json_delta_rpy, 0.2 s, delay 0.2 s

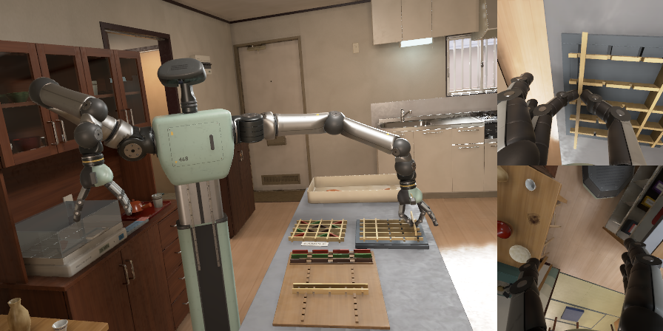R 445 -326 357, 0 0 -100, 0 100 0, 126, tips 0 -75 145, 23 74 147, 0 74 147, -23 74 147. L 333 797 75, 5 10 -99, -51 -85 -11, 0, tips 0 9 144, 23 -77 145, 0 -8 146, -23 -78 145. Base. Camera 1659 -128 687, -96 20 -20, 23 97 -11

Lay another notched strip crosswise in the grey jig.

{"left": {"position": {"x": -0.7, "y": 1.0, "z": -2.7}}}
